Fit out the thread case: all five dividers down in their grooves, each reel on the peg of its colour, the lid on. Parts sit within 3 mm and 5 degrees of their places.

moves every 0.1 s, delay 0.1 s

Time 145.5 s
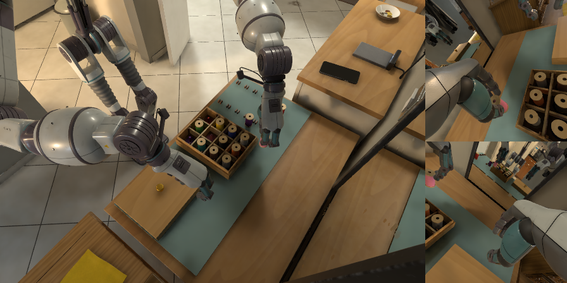C558 R481682321499600501588502453042t521527653i530589654m506589654e348650353 L539692369500600500488500599023t522465653i530421655m505421654e515627506

L443501521e505505527
L443500520e503506524
L443501520e501507520
L443501520e500508517
L446501519e499508514
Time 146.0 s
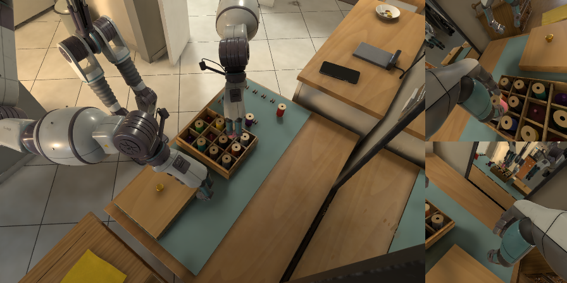C558 R481682321499600501588501453042t521527653i530589654m506589654e348650353 L508692381501600500488500599023t522465653i530421655m505421654e518630520

L458503514e498508509
L473505509e498507504
L488505504e499504502
hold
hold
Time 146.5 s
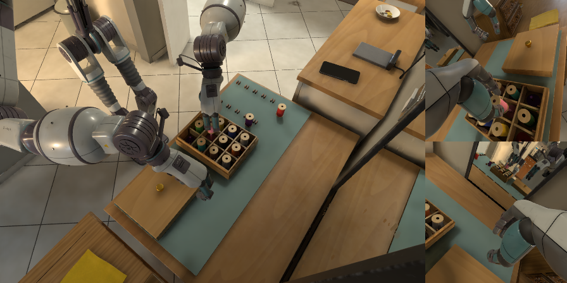C558 R481682321499600501588501453042t521527653i530589654m506589654e348650353 L492694386500600500488500599023t522465653i530421655m505421654e517634524

hold
L499505501499500502500
L499510501498500502500
L500514501498500502500
L501514500
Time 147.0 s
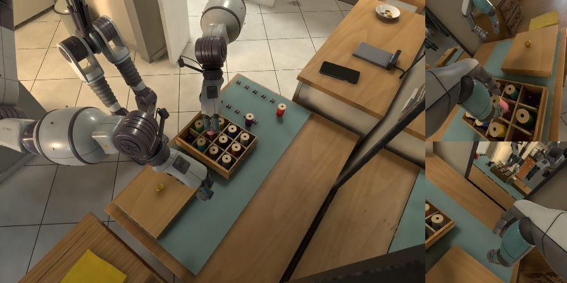C558 R481682321499600501588501453042t521527653i530589654m506589654e348650353 L492696386498600499489501599023t522465653i530421655m505421654e516635525

L500515500
L500514500
L499515500
L500516500
L500517501
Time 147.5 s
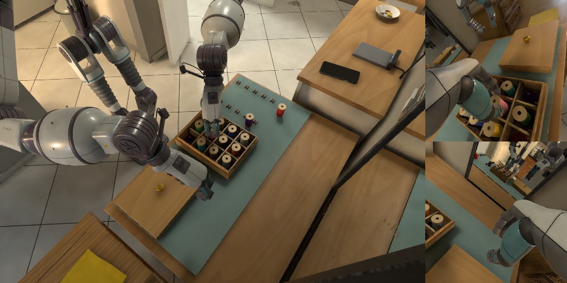C558 R481682321499600501588501453042t521527653i530589654m506589654e348650353 L492704386497600498489501599023t522465653i530421655m505421654e515639526

L501514500
L500508500
hold
hold
Lt499498500m501500500
L500499500t500499500m501500500
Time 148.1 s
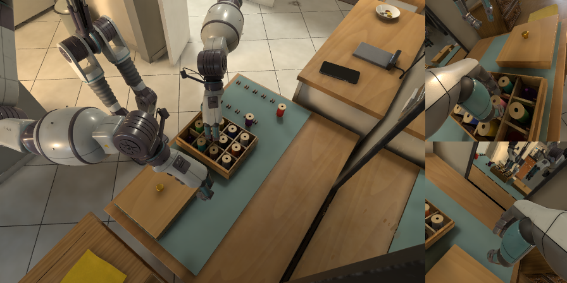C558 R481682321499600501588501453042t521527653i530589654m506589654e348650353 L492708386497600498489501599023t522465653i530421655m505421654e513642526

Lt500501500i500499500m499500500
L500498500m499500500e502496500
Lt500501500i500498500
L500497500m500499500
L500491500t500503500i500497500m500497500
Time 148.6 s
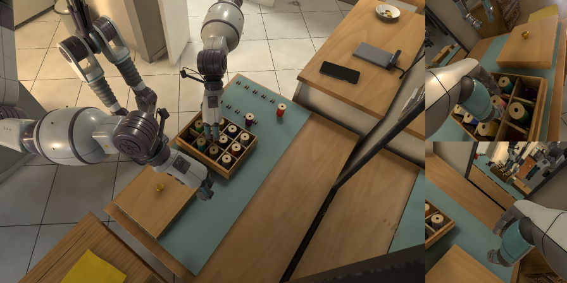C558 R481682321499600501588501453042t521527653i530589654m506589654e348650353 L492708386497600498489502599026t522467653i530420655m505419655e514641526

L501483500t500506500i500492500m501493500
L504482501500499500500t500506500i500492500m501492500
L511488505500498500500
L526495512500495500500
L542498517501491500500e506492520
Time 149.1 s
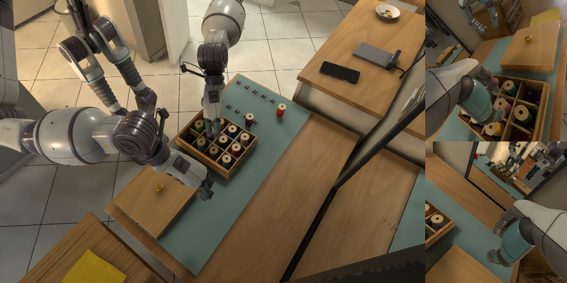C558 R481682321499600501588501453042t521527653i530589654m506589654e348650353 L494702387498600498487502599041t521473653i530412655m506411655e515638527

L553500521501489500500e506491522
L556500522501489499500e505491523
L556500523500489499500e503493522
L555499523500488499500e503493520
L555500523501488500500e503493518
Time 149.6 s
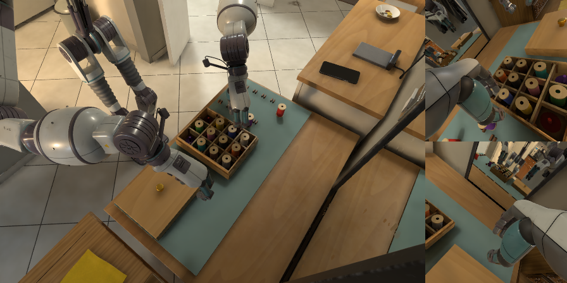C558 R482682321499600501588501453042t521527653i530589654m506589654e348650353 L519701397498600498470501595042t521473653i530411655m506410655e518634537

L555500523501488500500e503494515
L556499522501488499500e502494513
L555499522501488499500e501494512
L554500523501489499500e501494509
L552501522500490499500e501495507
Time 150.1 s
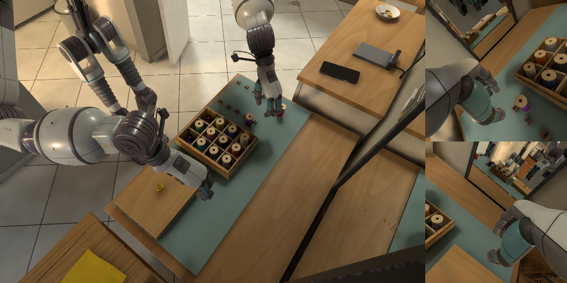C558 R481682321499600501588501453042t521527653i530589654m506589654e348650353 L547701409498600500451499587042t521473653i530411655m506410655e519631545

L541506516500492499500e501499504
L526510511500494499500
L511509505
hold
hold
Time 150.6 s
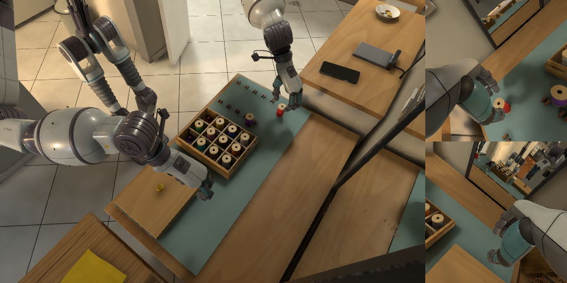C558 R482682321499600501588502453042t521527653i530589654m506589654e348650353 L565704416499600500440499580042t521473653i530411655m506410655e519631547

hold
hold
hold
L501510500
L501518500
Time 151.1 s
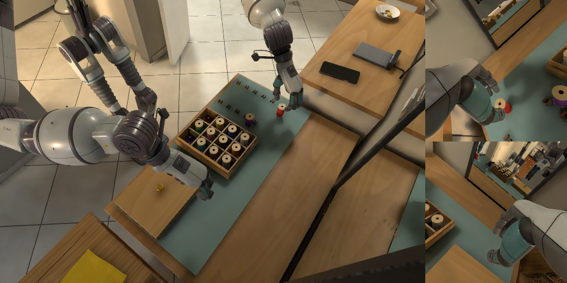C558 R481682321499600501588501453042t521527653i530589654m506589654e349650353 L565704416499600500440500580042t521473653i530411655m506410655e519631547

L500520500
L501512499
L500506500
hold
hold
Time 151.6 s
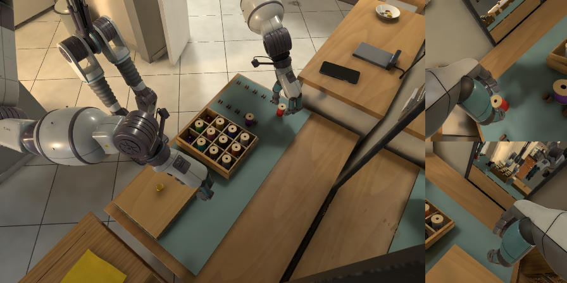C558 R482682321499600501588501453042t521527653i530589654m506589654e349650353 L566711416499600500440500580042t521473653i530411655m506410655e518634546

hold
Lt501492500i500504500m500504500
Lm500504501
Lt501492500m500504501
Li500504500m500505500
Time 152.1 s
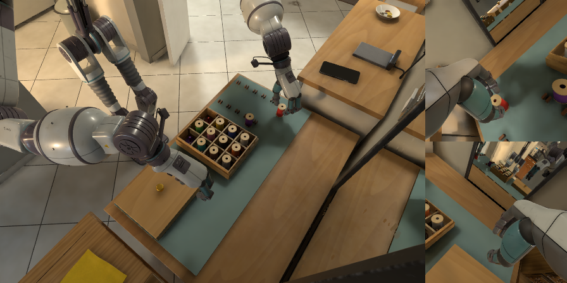C558 R481682321499600501588501453042t521527653i530589654m506589654e349650353 L565711416499600500440500580032t522467654i530414655m506414655e518634546

Li500504500m500506499
Lt500499500i500504500m500505499
Li500504500m500504499
Lt500497499m500505499
Lt500496499i500503500m500506499
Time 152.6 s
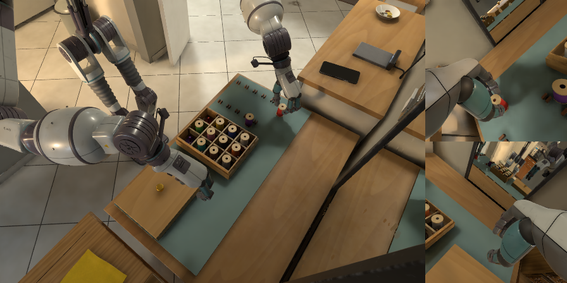C558 R481682321499600501588501453042t521527653i530589654m506589654e349650353 L565711416499600500440500580025t523465654i530419655m506419655e518634546

Li500504499m499506498
Lt499494499i500504499
Lt499492499i499504499
L500499500t499491498i499504499m501503498
L500492500
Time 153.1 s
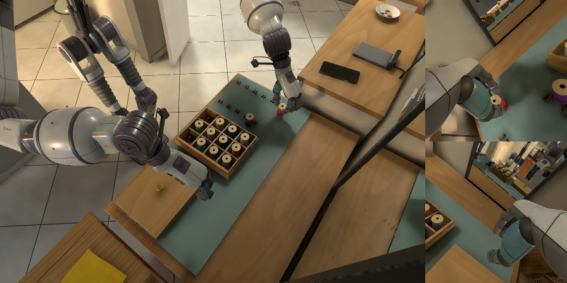C558 R481682321499600501588501453042t521527653i530589654m506589654e349650353 L565711416499600500440500580023t522465654i530422655m505422654e518634546

L500483499
L501470499t499497499i501499500m501499501
L499462500t499496499e506481504
L494462500500501501500t499494498i502499500m502500501
L486469499500503501500t499493498m501502500
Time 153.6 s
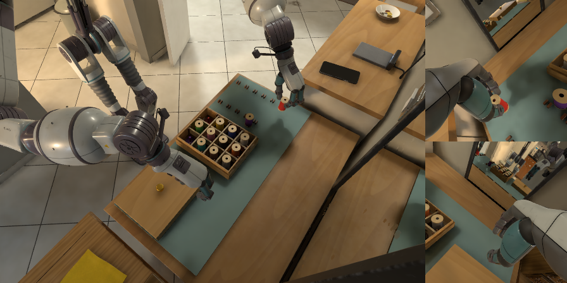C558 R481682321499600501588501453042t521527653i530589654m506589654e348650353 L565698416500600500440500580025t521464653i530420655m506419655e519629547

L469486497501506501500i500502499m501505499
L455494494501509500500t499494499i498504499m499507497
L446499492500511500500
L444500493500512500500e499502504
L443501493500512500500e500501501
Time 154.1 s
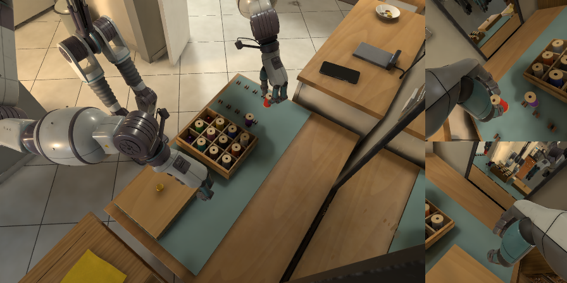C558 R481682321499600501588501453042t521527653i530589654m506589654e348650353 L546692413500600500452500588023t521464653i530421655m506420655e520627551

L444500493500512501500
L443501492500511501500
L443500492500511501500
L443501492501512501500
L444501493501512501500e499503490
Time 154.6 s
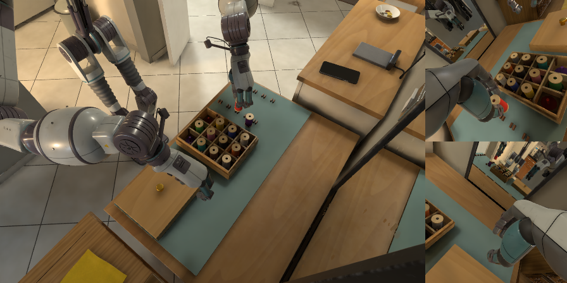C558 R481682321499600501588501453042t521527653i530589654m506589654e349650353 L520692410500600500468500595023t521464653i530421655m506420655e519629550

L444500493500511501500e499503488
L447500493500511500500
L460504495500508500500
L475505497500505501500
L489504499
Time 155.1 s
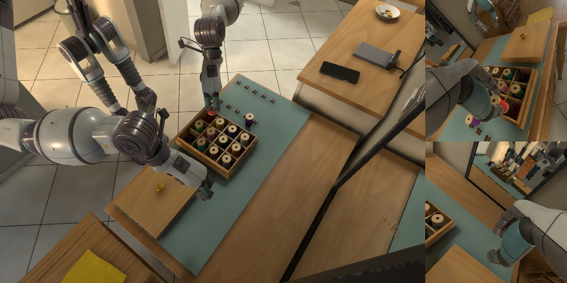C558 R481682321499600501588501453042t521527653i530589654m506589654e349650353 L492693407501600500487500599023t521464653i530421655m506420655e518632545

L496502500500501501500
hold
hold
L500505501498500500500
L499510501495500499500
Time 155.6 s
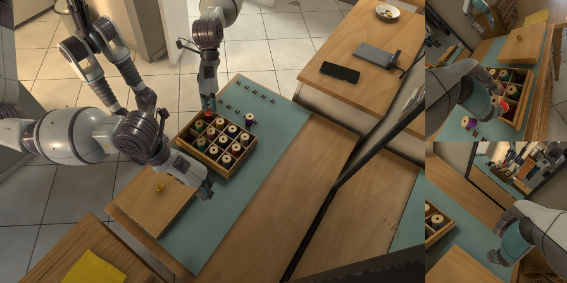C558 R481682321499600501588501453042t521527653i530589654m506589654e349650353 L490694406499600500489500599023t521464653i530421655m506420655e518633544

L498515502
L499515501
L500514500
L500514500
L500515500
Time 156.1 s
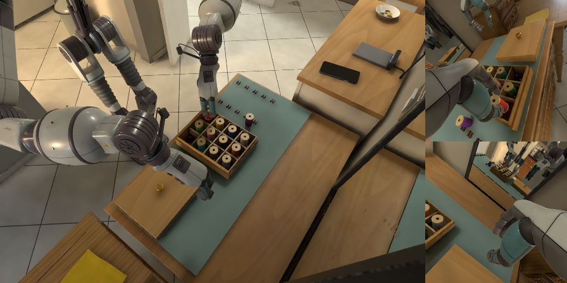C558 R481682321499600501588501453042t521527653i530589654m506589654e348650353 L490701407500600496489504599023t521464653i530421655m506420655e516637547

L500517500
L500516500e498505499
L500513500e499503499
L500508500
hold
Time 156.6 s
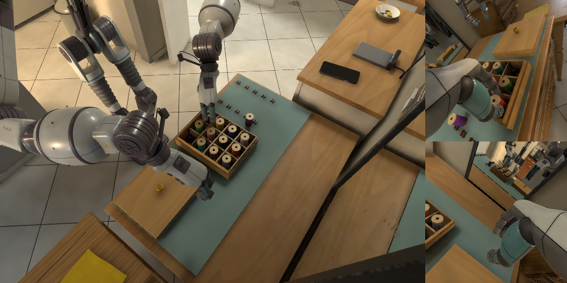C558 R481682321499600501588501453042t521527653i530589654m506589654e348650353 L490708407500600496489504599023t521464653i530421655m506420655e515640546

hold
hold
Lt499499500i500501500m500501500
Lt500499500i500501500
L501499500t500500499i500499500m500499500
L500498500t500500499
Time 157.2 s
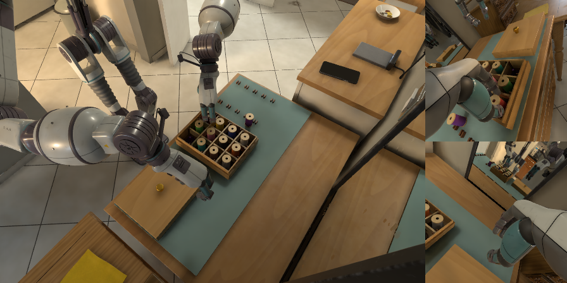C558 R481682321499600501588501453042t521527653i530589654m506589654e348650353 L490709407500600496489504599025t520465654i530421655m506419655e515641546

L500498500i500499500m500499500
L500497500t500501501i500499500m500499500
L500491500t500503501i500497500m500497500
L501484500t501507500i500493500m500494499
L505483500t501507500i500492500m500493500
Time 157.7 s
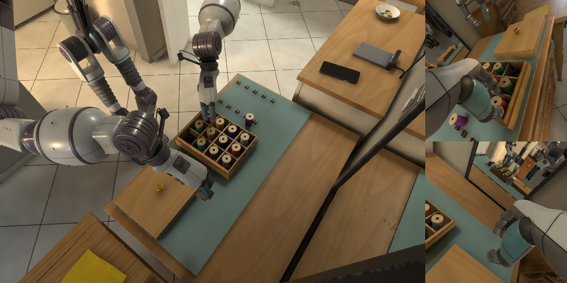C558 R481682321499600501588501453042t521527653i530589654m506589654e348650353 L490706407500600496489504599030t520467654i530418655m505416655e515640546

L511487499m500495500
L528493499501500500500t500502500
L545497497
L557499496502500501500e507482498
L559501496502500501500e507483494
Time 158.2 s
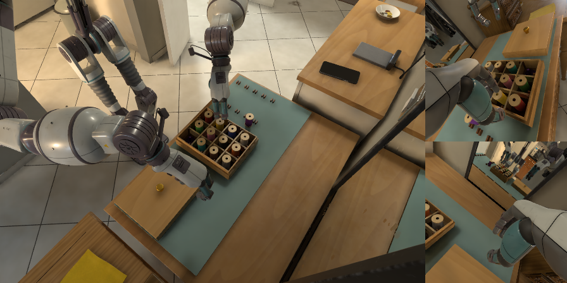C558 R481682321499600501588501453042t521527653i530589654m506589654e348650353 L503701406501600497489503599042t521473653i530411655m505410655e517635547

L559499496502499500500e506485493
L555501497502499500500
L543504498
L528508499
L512509500
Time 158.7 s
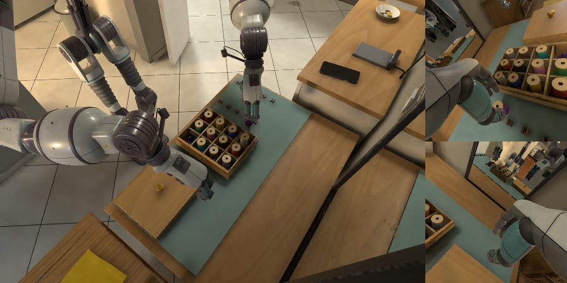C558 R481682321499600501588501453042t521527653i530589654m506589654e348650353 L529702405499600500488500599042t521473653i530411655m505410655e520629543

hold
hold
hold
L500509500
L501517500501500500500
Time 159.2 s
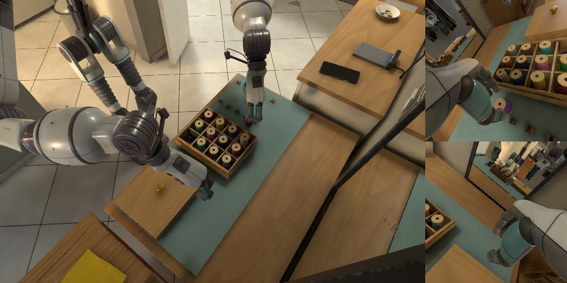C558 R481682321499600501588501453042t521527653i530589654m506589654e348650353 L531704404500600500488500599042t521473653i530411655m505410655e519630543

L500519500
L500513499
hold
L500502500
hold
